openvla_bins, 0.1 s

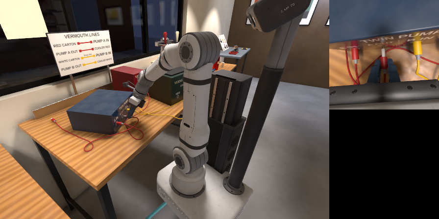R -189 32 855, -44 82 37, 18 -32 93, 14. Base. Camera 507, 0 -87 -49

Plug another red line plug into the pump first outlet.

126 128 129 128 128 128 0 128 128 128
